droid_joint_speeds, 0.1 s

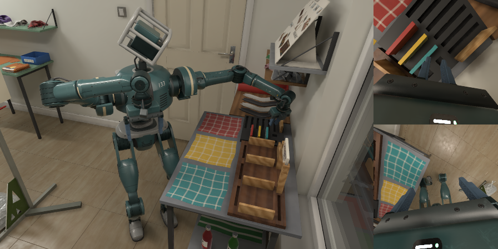R joints 122 32 -94 101 -61 98 -110, 403 -105 1101, 0 0 -100, 0 -100 0, 110. L joints 36 94 -51 66 -92 93 -35, 242 702 869, -32 5 -95, 15 99 0, 25. Torso joints 342. Base. Camera 1184 -295 1629, -77 36 -52, 41 91 2

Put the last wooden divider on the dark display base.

[0.00, 0.00, 0.00, 0.00, 0.00, 0.00, 0.00, 0.00, -0.05, 0.03, -0.02, -0.11, -0.14, -0.25, -0.76, 0.77, 0.000, 0.000, 0.000, 0.00]
